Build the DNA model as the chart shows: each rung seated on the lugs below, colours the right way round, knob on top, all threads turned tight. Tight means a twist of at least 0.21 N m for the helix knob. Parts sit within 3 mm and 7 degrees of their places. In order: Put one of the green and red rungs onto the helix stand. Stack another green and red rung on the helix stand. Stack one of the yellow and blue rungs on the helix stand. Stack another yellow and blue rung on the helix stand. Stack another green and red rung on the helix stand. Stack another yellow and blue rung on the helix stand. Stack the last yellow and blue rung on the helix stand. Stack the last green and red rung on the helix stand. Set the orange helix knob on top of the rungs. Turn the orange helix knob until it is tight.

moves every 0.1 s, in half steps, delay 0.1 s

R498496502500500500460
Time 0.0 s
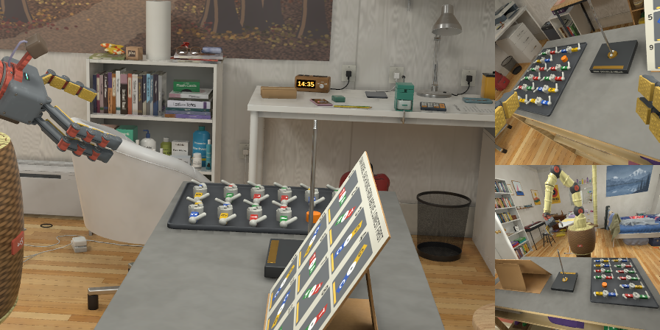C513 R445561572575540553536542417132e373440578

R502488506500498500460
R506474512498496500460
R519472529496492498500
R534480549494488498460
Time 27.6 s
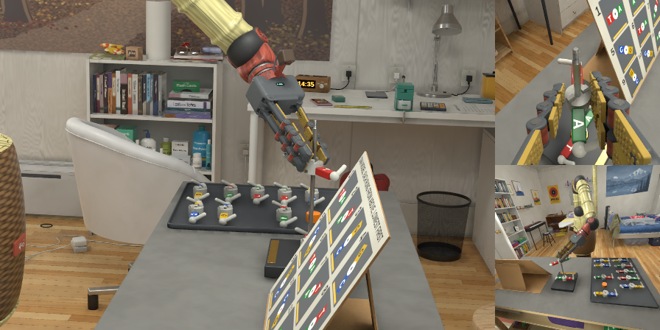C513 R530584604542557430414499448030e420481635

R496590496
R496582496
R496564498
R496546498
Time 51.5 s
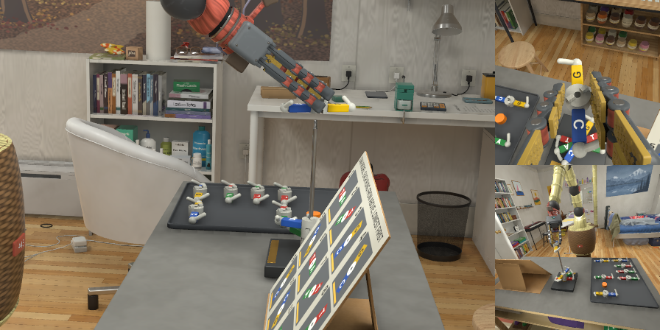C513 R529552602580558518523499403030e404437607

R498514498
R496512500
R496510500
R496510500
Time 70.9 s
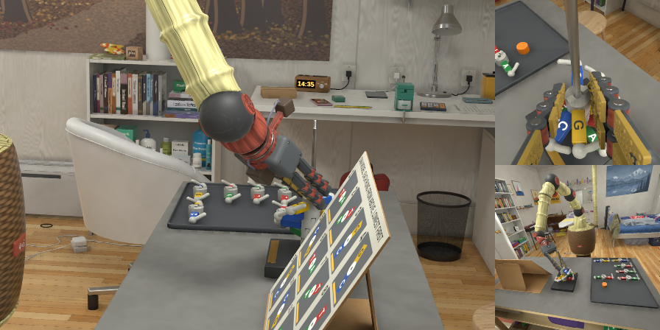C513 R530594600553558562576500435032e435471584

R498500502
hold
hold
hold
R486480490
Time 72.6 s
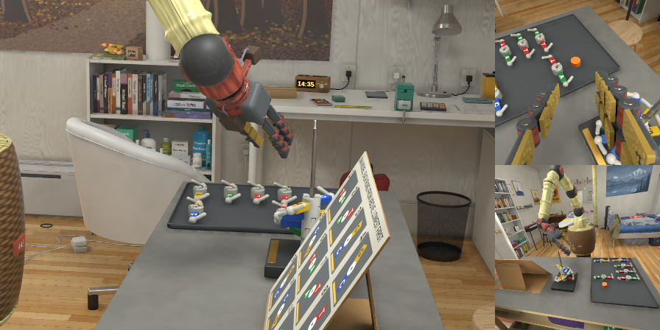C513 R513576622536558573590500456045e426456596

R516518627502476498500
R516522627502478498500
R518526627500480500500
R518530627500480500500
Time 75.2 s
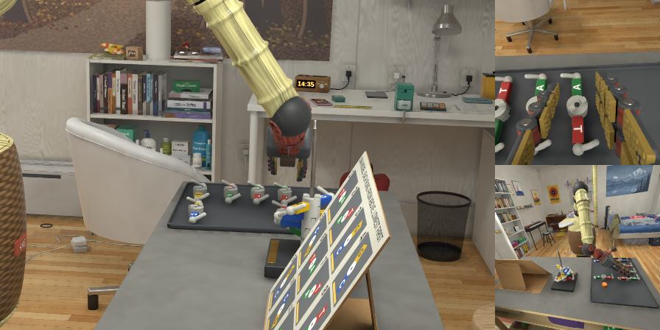C513 R526609703505557582600500494045e453491636

R494528506
R494540510
R498536508
R498530504
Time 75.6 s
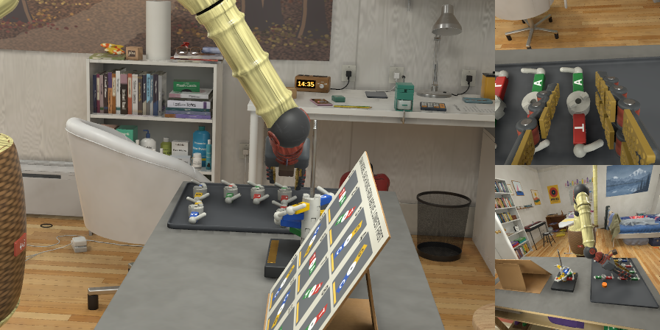C513 R525617705504557582600501495045e455497637

R498520502
R498508500
hold
R498496498
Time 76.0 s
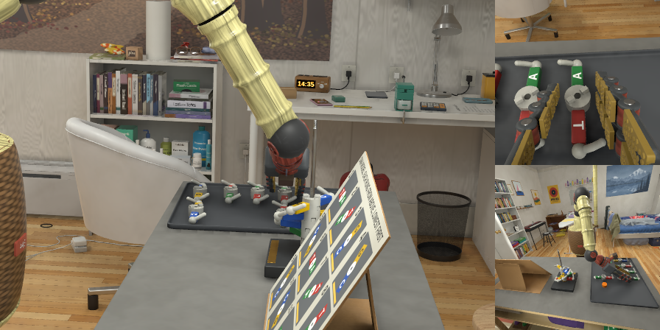C513 R526621705504557582600500494045e456499638

R498496498500500500460
R498496498500500500460
R498496498500500498460
hold
R496496498500500500460
R496496498500500500464
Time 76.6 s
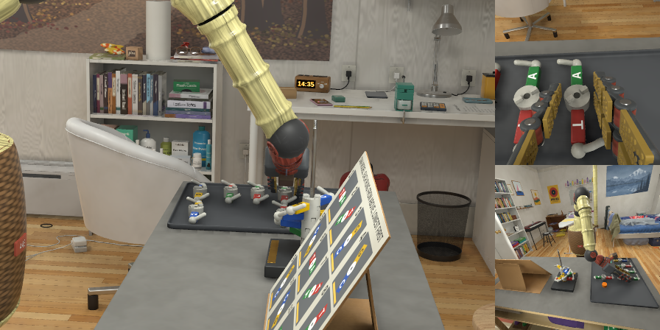C513 R526621705505557582600500494032e456499638

hold
hold
R498496500
hold
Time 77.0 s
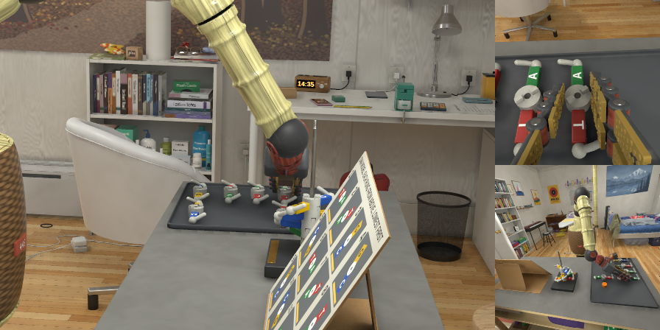C513 R525621705505558582600500494031e456499638

hold
hold
R498474498
R496450496500502500500
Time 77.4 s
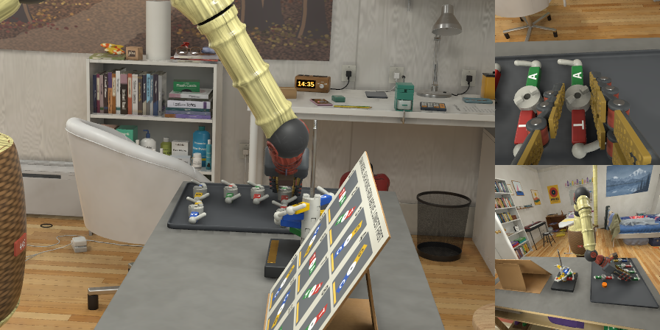C513 R525619705505557582600500494030e456498638

R494424488500506500500
R489414478500512500500
R483408459498524500500
R478410443496534502500
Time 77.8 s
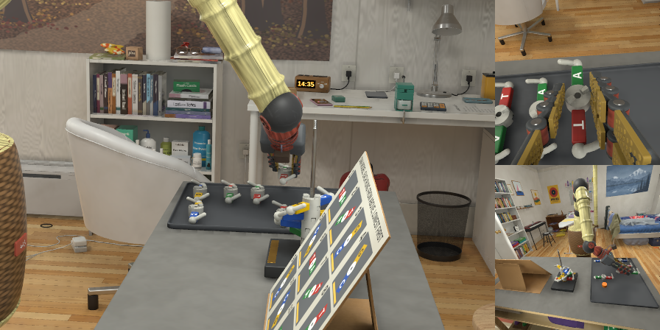C513 R524603701514558580599499484030e448481635

R480418431494544502500
R486428428492550504500
R490438426492554506500
R495440424490554506500
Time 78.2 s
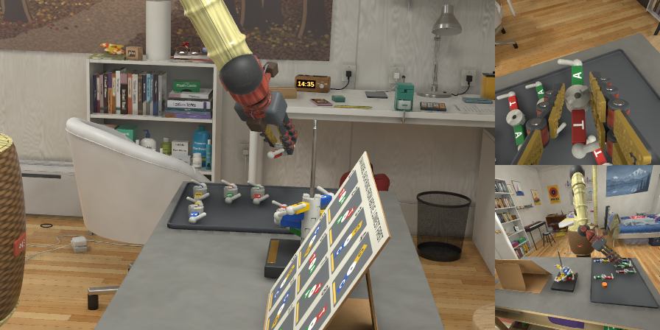C513 R521587686539562568587500450030e431460631

R495442424488556508500
R493442424488556512500
R493444422488556514500
R497444422488556514500
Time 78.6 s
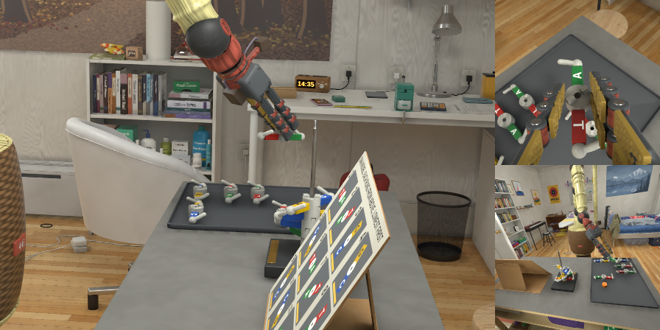C513 R520576670557570543560500420030e414446630

R498446426492556512500
R498450430494554508500e456472505
R498456440496546504500
R496464452498538504500
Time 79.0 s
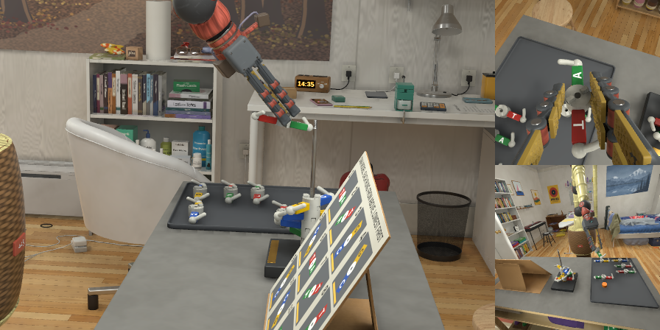C513 R519567656563575520530500404030e405440629

R497468458498532500500
R497468460500530498500
R498466454500534494500
R500460446498540492500
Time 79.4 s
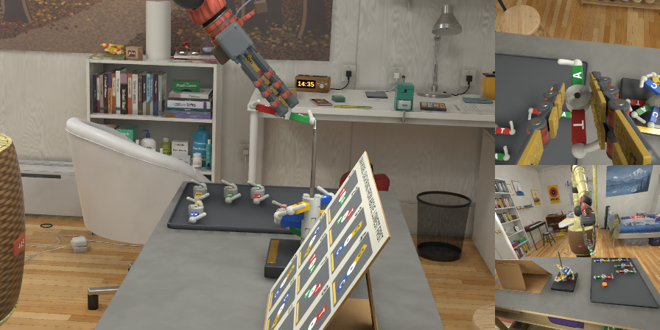C513 R519560646567574502503500400030e390446628

R498456436496548490500
R498448428496556486500
R501446424495560484500
R501448422493560484500
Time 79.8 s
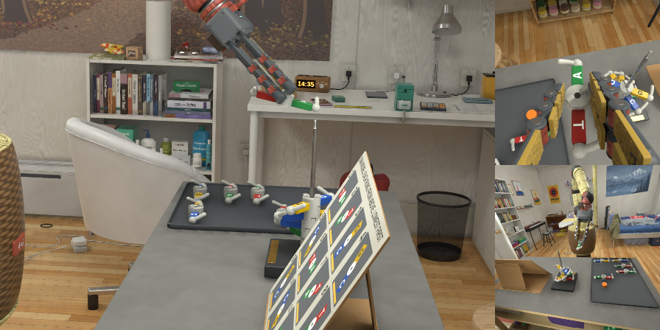C513 R518551632568568475465500406030e381454627

R501452424490562486500
R499454424490562488500
R501456424490564490500
R501462424490566494500
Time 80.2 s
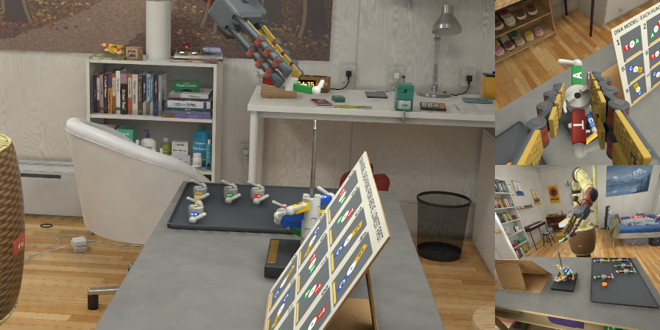C513 R518542616555561443428500430030e388458629

R502472428492566496500
R506484434494566498500
R512500444496562498500
R516516454496558500500
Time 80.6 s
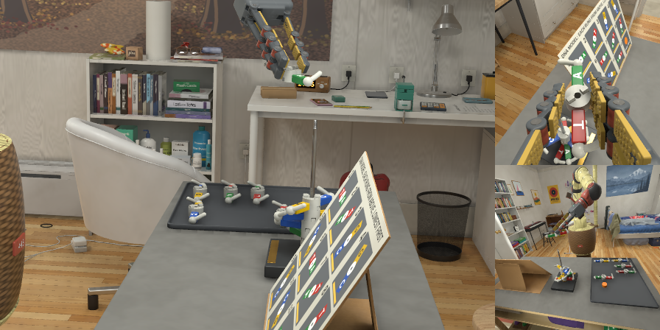C513 R520538603527559424406500466030e401462632

R519530467496552500500
R521534477498546500500
R518532491498532498500
R514526500500518498500
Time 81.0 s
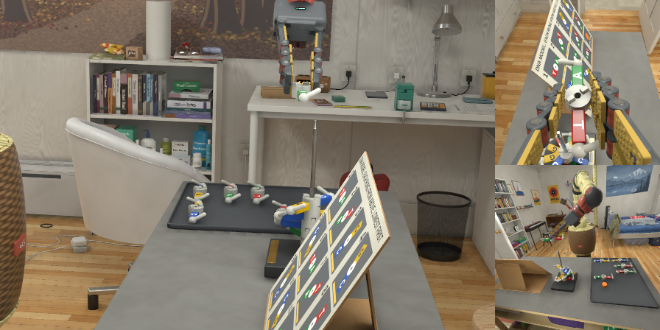C513 R525546598496558418400499504030e427477635

R506512502500508498500
R500500500
hold
hold
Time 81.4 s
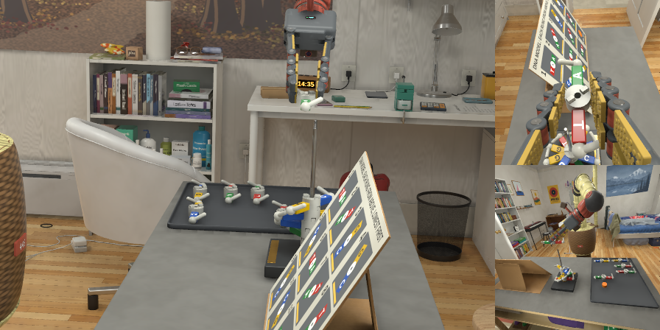C513 R526548598494558419400500508030e430479635

hold
hold
hold
R496498498
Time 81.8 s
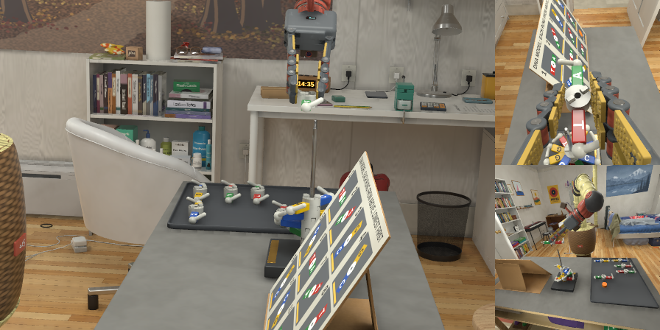C513 R526548598494558419400500508030e431480635

hold
hold
hold
R506500508
R515504519
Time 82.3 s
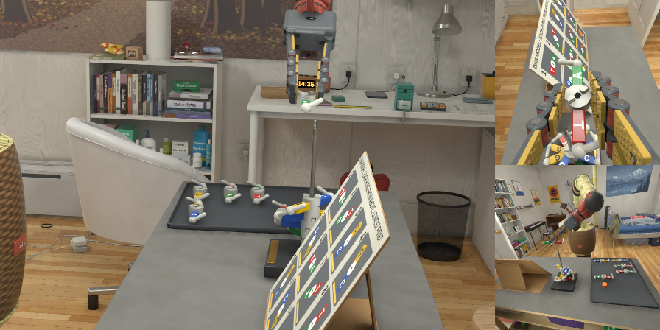C513 R526548598494558419400500508030e431480635

R519510525
R519510523
R512512514
R506514508
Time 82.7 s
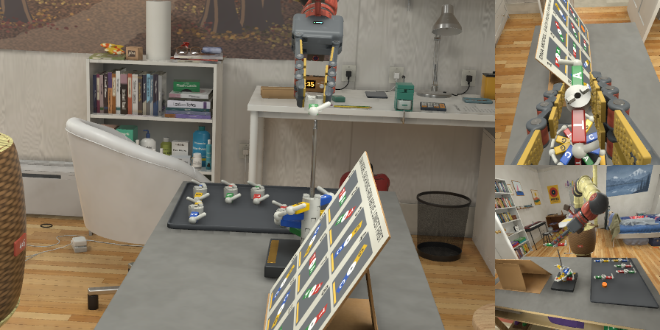C513 R530551603493558419400499508030e435484638

R498516502
R498512498
R496512498
R496512498
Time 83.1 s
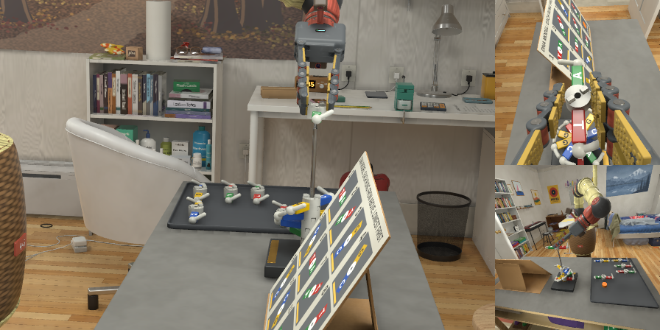C513 R532554604494558419400500508030e436486639

R496512498
R498510498
hold
hold
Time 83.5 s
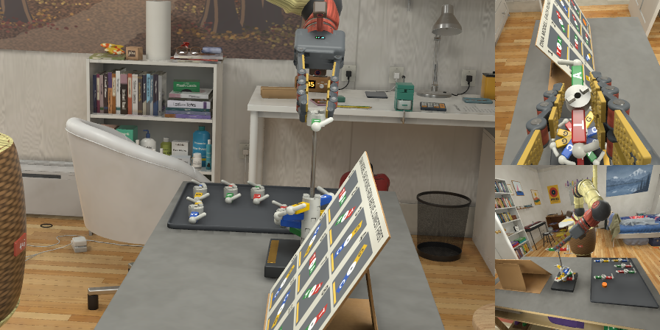C513 R532558604494558419400500508030e437487639

R496496498
hold
hold
hold
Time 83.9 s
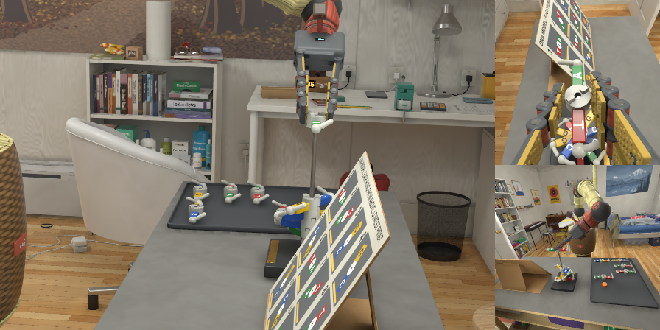C513 R532558605494558419400500508030e437488639

hold
R496494498
hold
hold
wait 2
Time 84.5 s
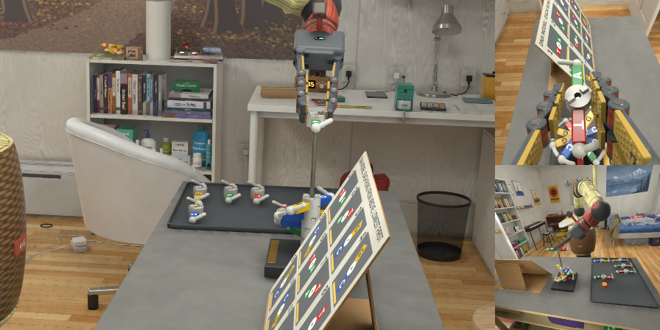C513 R531558605494558419400500508030e437487639

R498498498
R496502498
R496508498
R496514496
R496522498
